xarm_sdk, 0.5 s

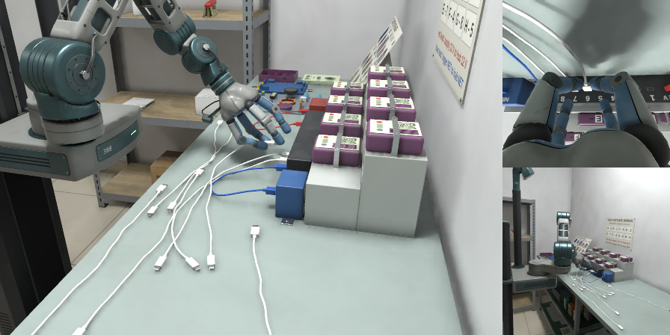R 497 187 865, 66 0 -75, 53 70 47, 53, tips 0 -20 157, 21 0 157, 0 52 166, -52 0 166. Base. Camera 743 -795 1276, -26 86 -44, 96 28 -1
arm.set_servo_cartesian([496.9, 187.4, 865.4, 148.1, 27.6, 126.8])
arm.set_gripper_position(282)
arm.move_thumb(0.0, -19.8, 156.6)
arm.move_index(20.9, 0.0, 156.7)
arm.move_middle(0.0, 52.4, 166.3)
arm.move_ring(-52.3, 0.0, 166.2)
base.move(0.0, 0.0, 0.0)

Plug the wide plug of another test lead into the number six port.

arm.set_servo_cartesian([492.5, 187.4, 856.0, 146.4, 28.3, 125.7])
arm.set_gripper_position(204)
arm.move_thumb(0.0, -7.9, 151.4)
arm.move_index(-0.1, 0.0, 145.6)
arm.move_middle(0.0, 55.1, 165.3)
arm.move_ring(-55.0, 0.0, 165.2)
